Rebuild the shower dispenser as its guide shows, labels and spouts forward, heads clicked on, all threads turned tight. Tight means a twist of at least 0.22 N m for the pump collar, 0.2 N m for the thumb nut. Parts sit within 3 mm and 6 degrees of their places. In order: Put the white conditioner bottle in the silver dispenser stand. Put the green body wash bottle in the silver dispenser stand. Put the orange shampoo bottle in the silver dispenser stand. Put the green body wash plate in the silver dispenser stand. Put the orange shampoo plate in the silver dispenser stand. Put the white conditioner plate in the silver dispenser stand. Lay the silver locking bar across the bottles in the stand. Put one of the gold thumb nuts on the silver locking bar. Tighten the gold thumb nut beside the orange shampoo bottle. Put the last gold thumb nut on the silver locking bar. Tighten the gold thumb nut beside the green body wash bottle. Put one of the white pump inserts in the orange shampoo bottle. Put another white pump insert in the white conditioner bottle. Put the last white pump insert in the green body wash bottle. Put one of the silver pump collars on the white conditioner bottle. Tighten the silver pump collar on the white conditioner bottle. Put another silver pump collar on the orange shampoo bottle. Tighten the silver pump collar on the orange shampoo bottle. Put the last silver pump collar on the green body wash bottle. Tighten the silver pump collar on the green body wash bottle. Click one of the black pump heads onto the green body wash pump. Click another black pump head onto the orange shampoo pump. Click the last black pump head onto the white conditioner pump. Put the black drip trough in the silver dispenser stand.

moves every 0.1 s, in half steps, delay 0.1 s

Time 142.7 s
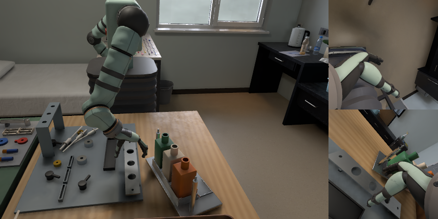C528 R477632409500600500599500517081t513490603i520589604m505586606e479528433 L479665630590510458498404473081t513510603i518411604m503410605e388586641

hold
Rt500510501i500495501m500494500
Rt500515501i500489501m500488500
Rt500514501i500488501m500488500
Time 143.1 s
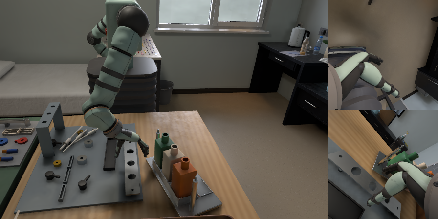C528 R477632409500600500599500517074t513497604i520584605m505584605e479528433 L479665630590510458498404473081t513510603i518411604m503410605e388586641

Rt500505500i500490500m500490500
Rt500503500i500496500
Rt500502500i500501500m501500500
Rt500508500i500499500m500498500
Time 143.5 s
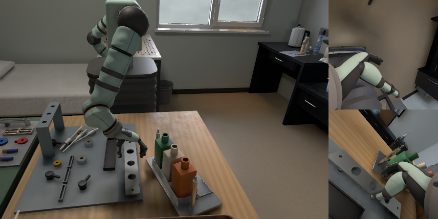C528 R477632409500600500599500517058t513504605i520576606m505575605e479528433 L479665630590510458498404473081t513510603i518411604m503410605e388586641

Rt500501500m500499500
Rt500504500m500497500
Rt500497500m500499500
Ri500499500
hold
R502502503
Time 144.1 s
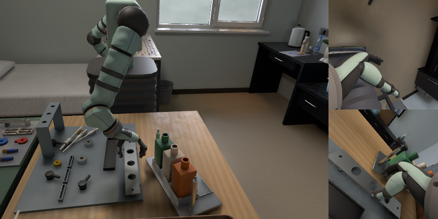C528 R477632409500600500599500517055t513506605i520574605m505573605e479528433 L479665630590510458498404473081t513510603i518411604m503410605e388586641

R500514504
R500524504
R501530502
R501528502
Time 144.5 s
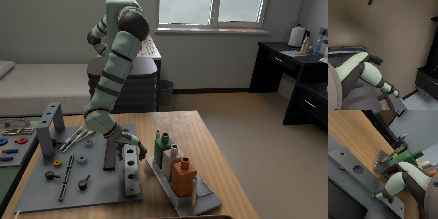C528 R477638409500600501599500517056t513505605i520574605m505573605e479533432 L479665630590510458498404473081t513510603i518411604m503410605e388586641

R501520502
R502512503
hold
hold
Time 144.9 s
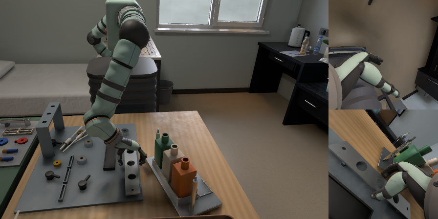C528 R477641409500600501599500517056t513505605i520574605m505573605e479537432 L479665630590510458498404473081t513510603i518411604m503410605e388586641

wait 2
Rt500502500i500498500m500497500
Rt500505500i500496500m500495500
Ri500496500m500495500
Rt500504500i500496500m500495500
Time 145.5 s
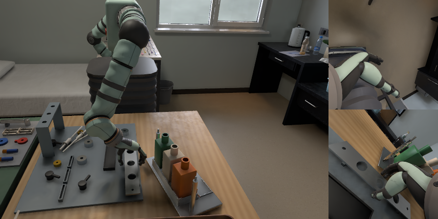C528 R477641409500600500599500517049t513509605i520571605m505569605e479537432 L479665630590510458498404473081t513510603i518411604m503410605e388586641

Rt500504500i500495500m500495500
Rt500504500m500495500
Rt500504500i500495500m500495500
Rt500499500i500495500m500501500
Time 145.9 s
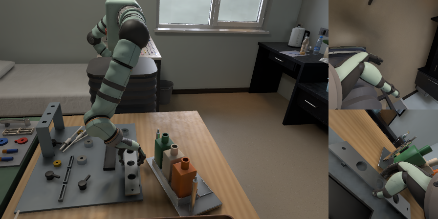C528 R477641409500600500599500517042t513511605i520565606m505565606e479537432 L479665630590510458498404473081t513510603i518411604m503410605e388586641

Ri500495500m500501500
Rt500505499i500498499m500497499
Rt501515498i500495499m500492498
Rt501524495i499492498m500489497
R501494502t502523495i499490498m500489497
R501484502t501523495i499489498m500488497
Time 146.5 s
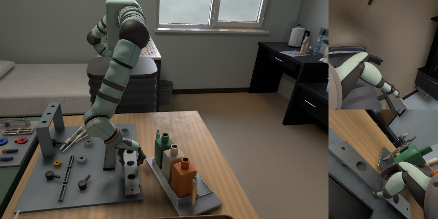C528 R477641409500600500599500517039t513513604i520564605m506564605e479537432 L479665630590510458498404473081t513510603i518411604m503410605e388586641

R501472502
R504456502500498500500m499488497
R506440501500496500500
R511424498500494500500
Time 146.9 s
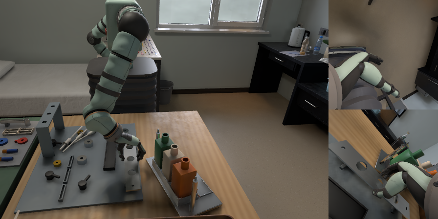C528 R477633409500600500598500518039t513513604i520564605m505564605e479528433 L479665630590510458498404473081t513510603i518411604m503410605e388586641

R514412496500492500500
R514402496500492500500
R520398495500490500500
R533404489500488500500
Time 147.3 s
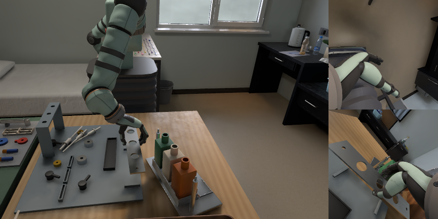C528 R481613407500600499597500524039t513513604i520564605m505564605e476510437 L479665630590510458498404473081t513510603i518411604m503410605e388586641

R548416479502488499500
R568440469502486499500
R584466461500486500500
R590484458500486500500
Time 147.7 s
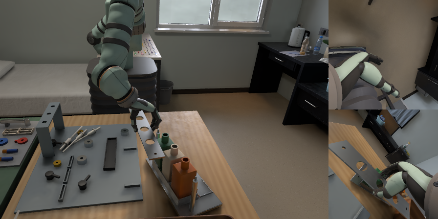C528 R494600401500600500594500534039t513513604i520564605m505564605e476504440 L479665630590510458498404473081t513510603i518411604m503410605e388586641

R587492462500488500500
R577496468499490498500
R562498475499492498500
R536506487
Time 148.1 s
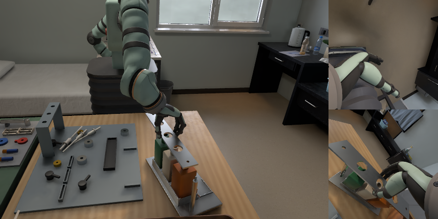C528 R511600393499600501591500542039t513513604i520564605m505564605e479512437 L479665630590510458498404473081t513510603i518411604m503410605e388586641

R517512497499498498500
R507510500
hold
R502500503t503523495i499489498
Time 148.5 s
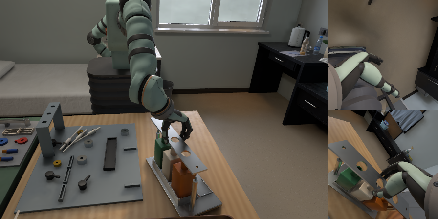C528 R513602392500600500590500543039t513513604i520564605m505564605e480516436 L479665630590510458498404473081t513510603i518411604m503410605e388586641

hold
hold
hold
hold
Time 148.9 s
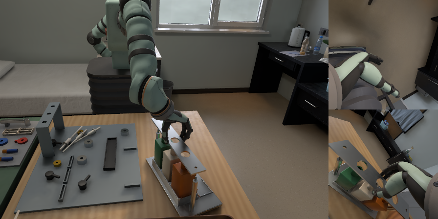C528 R513603392500600500590500543039t514513604i520564605m505564605e480516436 L479665630590510458498404473081t513510603i518411604m503410605e388586641

R502496503497498499500
R503500505494496499500
R503508505
R502514503497500499500
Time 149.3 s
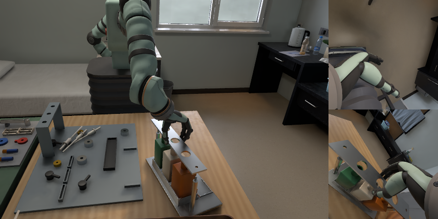C528 R513604392501600498590500544039t514513604i520564605m505564605e480516436 L479665630590510458498404473081t513510603i518411604m503410605e388586641

R502514503t500523495
R502512503
R501510502
R501508502
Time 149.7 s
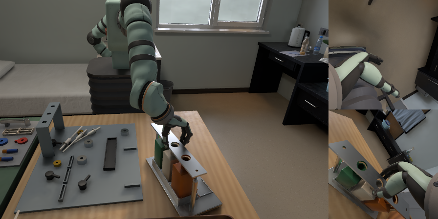C528 R513607392501600497590500544039t513513604i520564605m505564605e480518435 L479665630590510458498404473081t513510603i518411604m503410605e388586641

R502508503
R502506503
R502504503500498500500
R501502502
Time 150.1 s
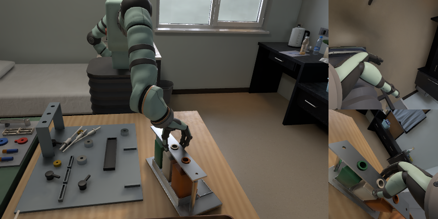C528 R513610392501600497589500545039t513513604i520564605m505564605e481520435 L479665630590510458498404473081t513510603i518411604m503410605e388586641

R501502502500498500500
hold
R502498503
R502498503498502501500
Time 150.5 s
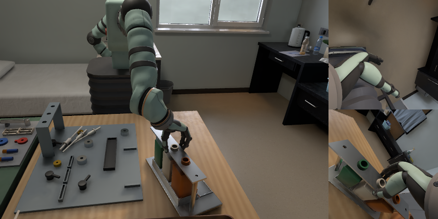C528 R513611392501600498589500545039t513513604i520564605m505564605e481521434 L479665630590510458498404473081t513510603i518411604m503410605e388586641

R502498503498504501500
R502498503500504500500
hold
R501498502500498500500
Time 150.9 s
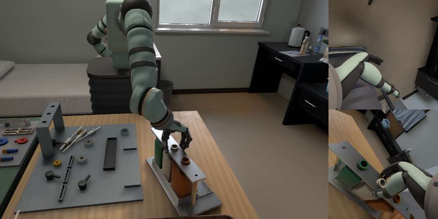C528 R513611392501600497590500543039t513513604i520564605m505564605e481520434 L479665630590510458498404473081t513510603i518411604m503410605e388586641

R501498502500496500500
hold
R502496503
hold
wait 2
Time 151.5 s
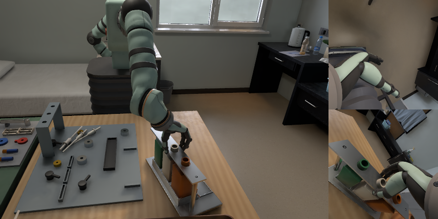C528 R513611392501600497589500545039t513513604i520564605m505564605e481521434 L479665630590510458498404473081t513510603i518411604m503410605e388586641

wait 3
R501502502
R501506502
R502506503
R502504503497500499500
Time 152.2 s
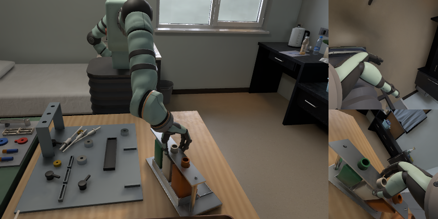C528 R513613392501600497589500545039t513513604i520564605m505564605e481522434 L479665630590510458498404473081t513510603i518411604m503410605e388586641

R502502503
hold
R501502502
hold
